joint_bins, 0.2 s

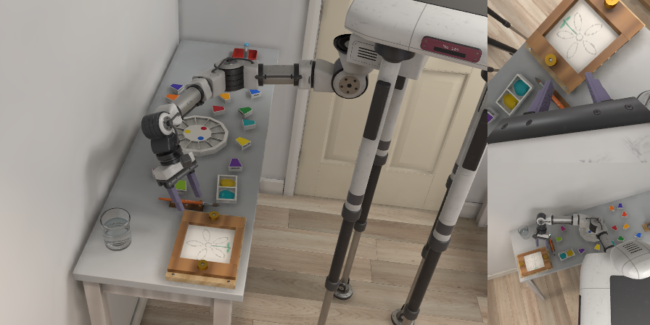R joints -16 84 -84 77 -70 88 -76, 495 509 88, -45 8 -89, 20 98 -2, 60. Torso joints 666. Base. Camera -74 1442 1099, 32 -71 -63, -89 -44 5

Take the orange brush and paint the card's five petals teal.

125 125 130 111 135 147 91 140 128 128 128 128
